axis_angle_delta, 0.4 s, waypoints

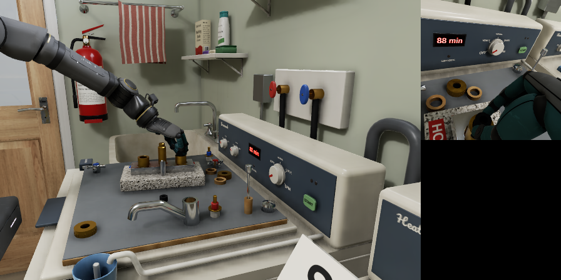R 586 155 101, 37 27 -89, 59 -81 0, 7, tips 13 25 105, 13 52 105, 6 37 54. Base. Camera 414 -615 335, 31 92 -25, 95 -32 0

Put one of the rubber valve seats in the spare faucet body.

position: -0.2 -0.1 -0.2; rotation: 0.67 -0.75 0.02 2.9; gripper: 0.0; thumb: 0.1 1.2 -0.4; index: 0.2 -1.1 -0.3; middle: 0.0 0.0 -0.1
base: 0.0 0.0 0.0
